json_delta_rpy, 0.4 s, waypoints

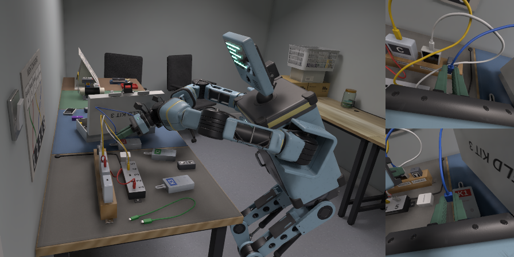R 658 -158 109, 85 18 -50, 21 -98 1, 15. L 740 1 130, 84 19 -50, 22 -98 1, 11. Base. Camera 646 1180 630, -17 -92 -35, -99 14 9

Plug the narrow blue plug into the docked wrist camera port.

{"right": {"position": {"x": 1.7, "y": 0.9, "z": -4.0}, "grip": 0.00}, "left": {"position": {"x": 61.1, "y": 13.5, "z": -3.0}, "rotation": {"roll": 0.0, "pitch": -0.1, "yaw": -0.4}, "grip": 0.00}, "base": {"forward": -0.1, "left": 0.2, "turn_left": 0.0}}
